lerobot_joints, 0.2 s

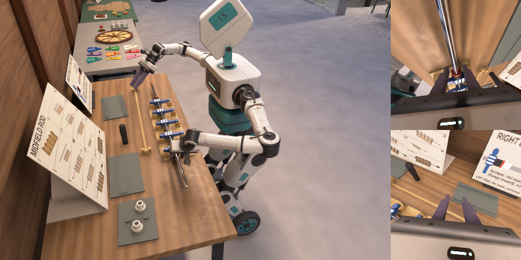R joints 78 77 -58 122 -105 70 32, 525 -301 181, 68 18 -71, 26 -97 0, 40. L joints 83 80 -86 114 -65 62 110, 421 245 49, 14 -58 -80, 98 -5 21, 43. Torso joints 290. Base. Camera 663 1317 994, -24 -77 -59, -95 31 -2
{"right_j1.pos": 77.6, "right_j2.pos": 76.7, "right_j3.pos": -57.7, "right_j4.pos": 122.4, "right_j5.pos": -104.6, "right_j6.pos": 69.6, "right_j7.pos": 32.0, "right_grip.pos": 31, "left_j1.pos": 83.2, "left_j2.pos": 79.9, "left_j3.pos": -85.6, "left_j4.pos": 113.6, "left_j5.pos": -65.2, "left_j6.pos": 62.5, "left_j7.pos": 110.2, "left_grip.pos": 33, "t1.pos": 289.6, "forward.pos": 0.0, "left.pos": 0.0, "turn_left.pos": 0.0}

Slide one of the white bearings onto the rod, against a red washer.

{"right_j1.pos": 77.6, "right_j2.pos": 76.7, "right_j3.pos": -57.7, "right_j4.pos": 122.4, "right_j5.pos": -104.5, "right_j6.pos": 69.6, "right_j7.pos": 32.0, "right_grip.pos": 31, "left_j1.pos": 84.5, "left_j2.pos": 80.7, "left_j3.pos": -84.2, "left_j4.pos": 114.4, "left_j5.pos": -64.4, "left_j6.pos": 64.5, "left_j7.pos": 111.4, "left_grip.pos": 33, "t1.pos": 289.6, "forward.pos": 0.0, "left.pos": 0.1, "turn_left.pos": 0.0}
